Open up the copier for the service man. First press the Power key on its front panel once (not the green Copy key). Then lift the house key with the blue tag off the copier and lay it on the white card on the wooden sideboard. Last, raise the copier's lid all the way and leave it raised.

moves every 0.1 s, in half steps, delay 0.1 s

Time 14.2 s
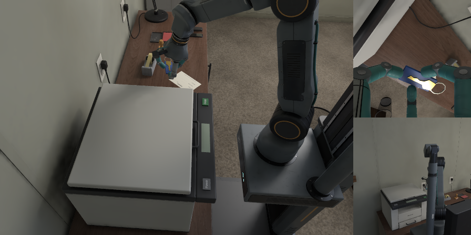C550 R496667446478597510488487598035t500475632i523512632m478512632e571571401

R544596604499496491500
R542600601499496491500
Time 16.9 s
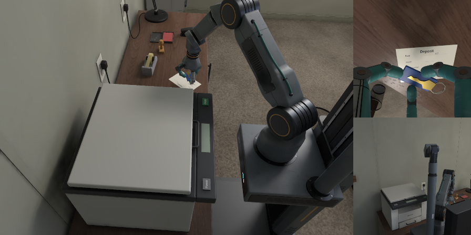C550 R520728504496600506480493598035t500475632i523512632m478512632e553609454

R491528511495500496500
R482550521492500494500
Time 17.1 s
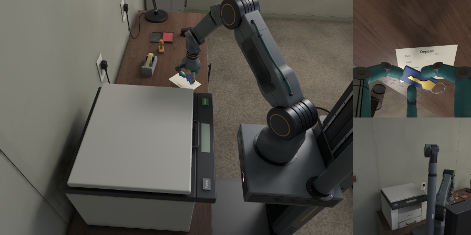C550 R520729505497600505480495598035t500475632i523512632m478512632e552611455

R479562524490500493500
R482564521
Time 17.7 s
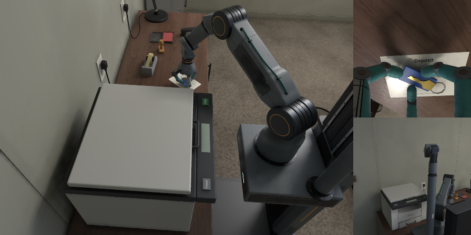C550 R517741508500600500480500598035t500475632i523512632m478512632e548624461

R501510498
hold
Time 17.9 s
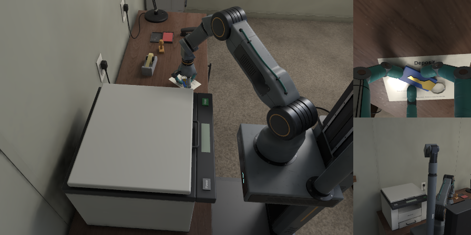C550 R517743508500600500480500598034t500475631i523512632m478512632e548625461

hold
R501500498t500501500i496499499m504499499
R500498500i499500500m501500500
R500496500t500499500i501501500m499501500
R500494500t500496500i503502500m497502500
R501490498t500494500i505503500m495503500
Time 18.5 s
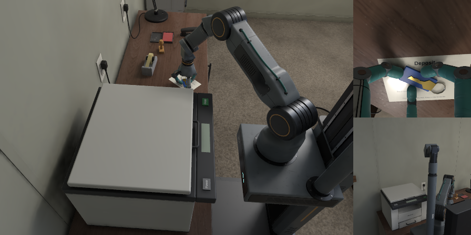C550 R517743508500600500480500598034t500475631i523512632m478512632e548625461

R501484498t500492505i509506507m490506507
R502472494t500491508
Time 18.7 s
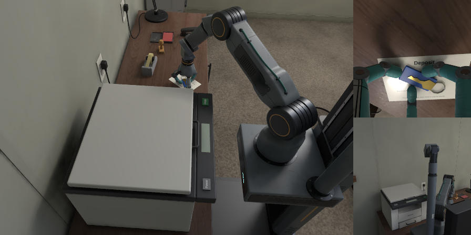C550 R517743508500600500480500598043t500470631i526514632m474514633e548624461

R506456492
R507428483500498500500
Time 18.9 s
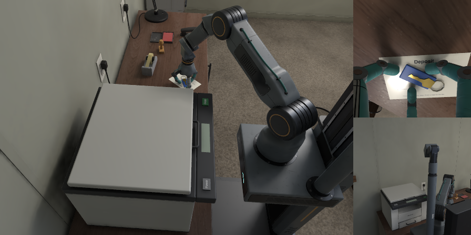C550 R517741508500600500480500598054t500466636i531517637m469517638e548624461

R509404473500494500500
R508384456504488502500t500498501
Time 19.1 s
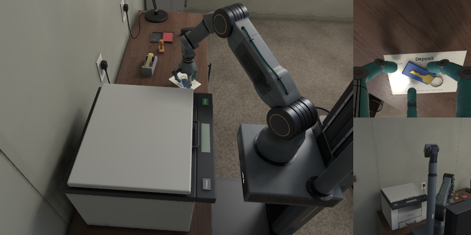C550 R518735507500600501480499598058t500463639i532518639m467518639e550617458

R508376436506484502500t500500499
R504376419507478505500t500500499
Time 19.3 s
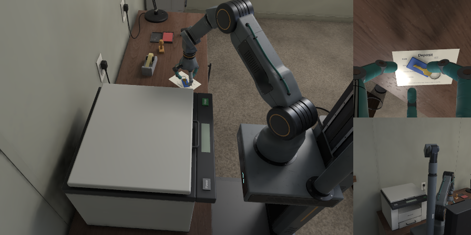C550 R518729505499600501477499597059t500462640i532518639m467519639e551613456

R503378408508474506500
R502382400508470506500
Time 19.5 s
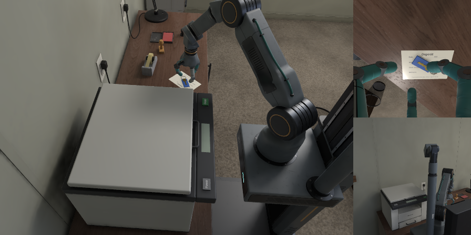C550 R519717498498600504471496596059t500463639i532518639m467519639e555599445

R502384399508470506500
R502384399508468506500
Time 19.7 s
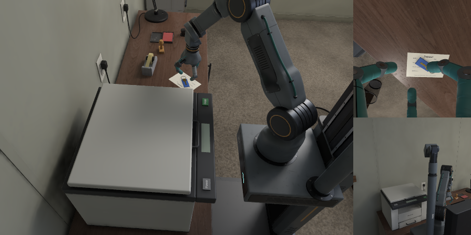C550 R519710492496600506465493594059t500462639i532518639m467519639e556595441

R502384399508468506500
R502384399508468506500
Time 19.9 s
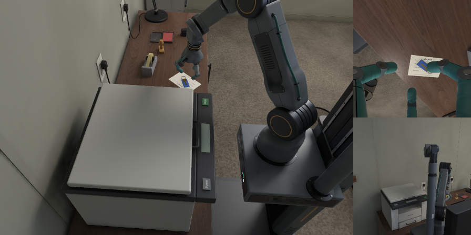C550 R519701484494599508458490590059t500462639i532518639m467519639e560587433

R501386398508468506500
R502390394508468506500
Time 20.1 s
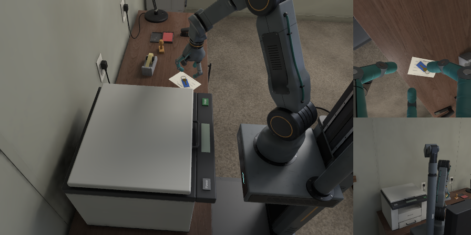C550 R519689475490599511448486584059t500462639i532518639m467519639e567577419

R503392392508468508500
R503398386509468508500
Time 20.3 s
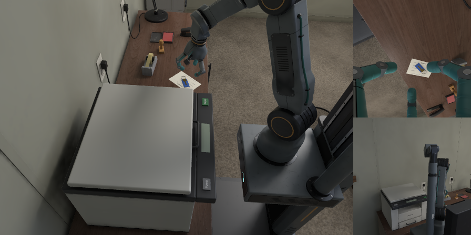C550 R519681466488598512441483579059t500462639i532518639m467519639e573573410

R503404382509466508500
R503412377509466508500
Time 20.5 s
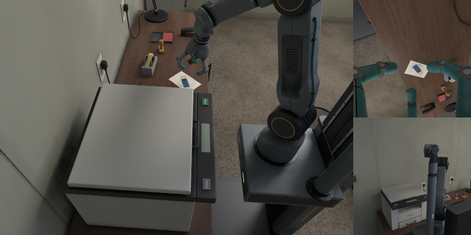C550 R519674460485598513437480575059t500462639i532518639m467519639e576571406

R503420373507464509500
R505430367507464509500
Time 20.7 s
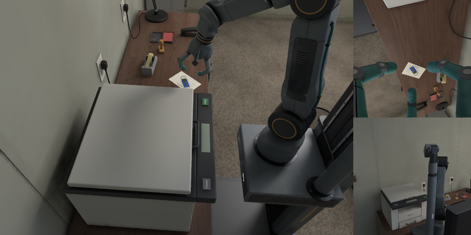C550 R519666448481597515429475566059t500462639i532518639m467519639e587567394

R505438363506464511500
R505446358506464511500
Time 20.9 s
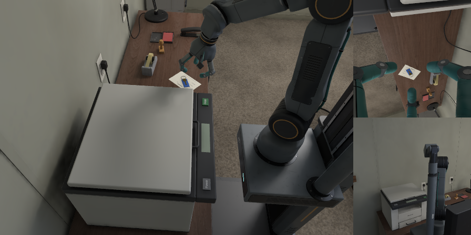C550 R519661440478596515425473560059t500462639i532518639m467519639e591567390

R505454356506464511500
R504464354505464513500
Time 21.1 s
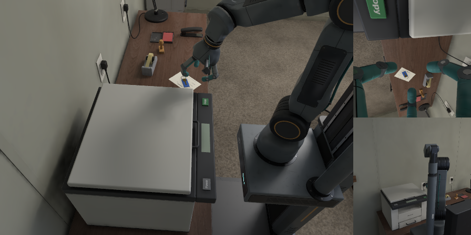C550 R520656426472595515420468550059t500462639i532518639m467519639e604567383

R504472354503464512500
R505478352503464512500
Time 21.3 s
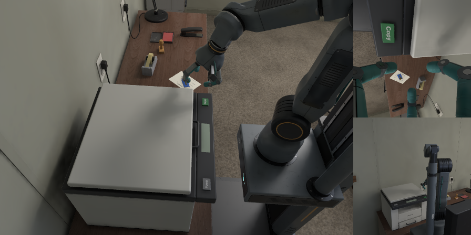C550 R520653415468593514416465542059t500462639i532518639m467519639e612567381

R505482352503464512500
R506486350503464512500
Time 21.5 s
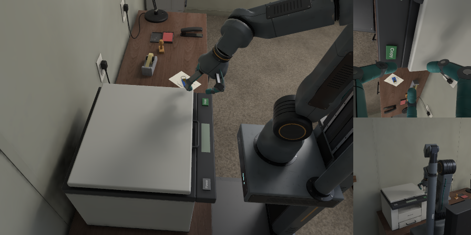C550 R521651403463592512414461533059t500462639i532518639m467519639e618569383

R503486351503464512500
R505488358502466512500
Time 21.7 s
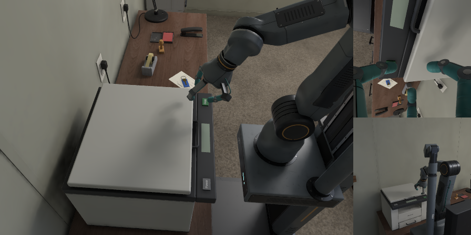C550 R521650392459591510413458524059t500462639i532518639m467519639e622569387

R503488371502468512500
R501490396501474509500
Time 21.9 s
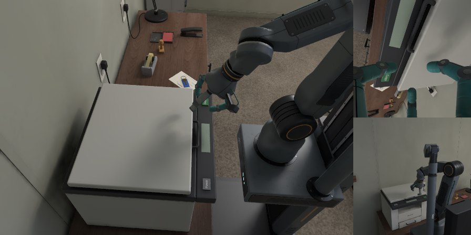C550 R521649383456590509412455517059t500462639i532518639m467519639e622570390

R501494422501480507500
R499496452
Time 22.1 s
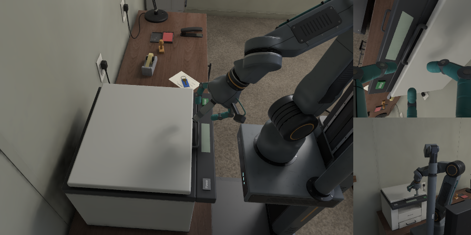C550 R522649374453588506412453510059t500462639i532518639m467519639e622570394

hold
hold
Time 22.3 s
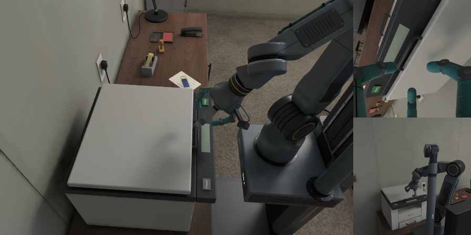C550 R522648369452587504413451506059t500462639i532518639m467519639e621570396

hold
hold
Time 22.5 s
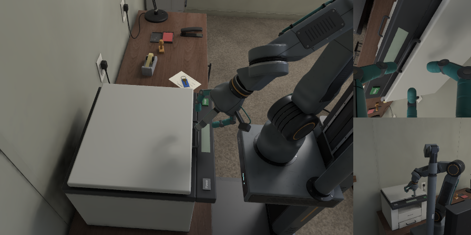C550 R522648368451587504413451505059t500462639i532518639m467519639e620570396

hold
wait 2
R499500502
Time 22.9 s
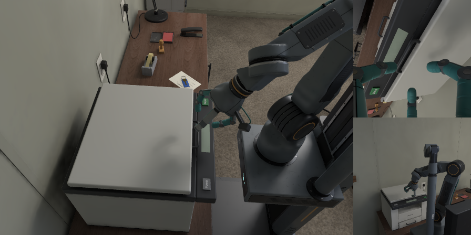C550 R522648368451587503413451506059t500462639i532518639m467519639e620570396

R498500504
hold
hold
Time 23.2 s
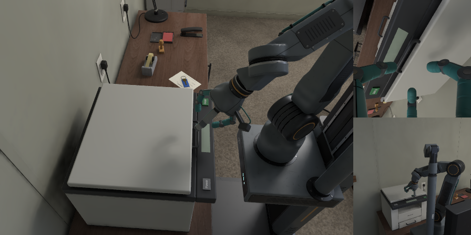C550 R522648368451587503413451506059t500462639i532518639m467519639e620570396

R497500501
hold
hold
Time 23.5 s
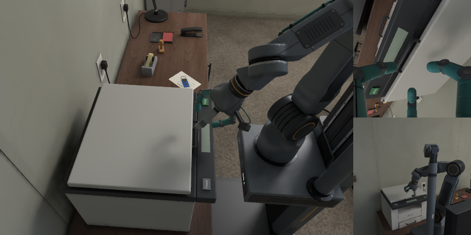C550 R521648368451587503413451506059t500462639i532518639m467519639e621570396

R493514501
R488532502499500497500
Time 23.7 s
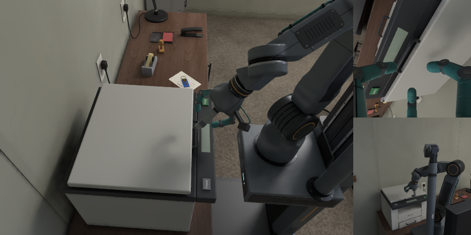C550 R521648368451587503413451506059t500462639i532518639m467519639e620570396

R481556503
R475568502
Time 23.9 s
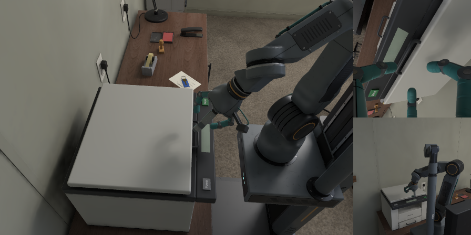C550 R520652368452588503412452506059t500462639i532518639m467519639e618569394

R471566503
R471556503
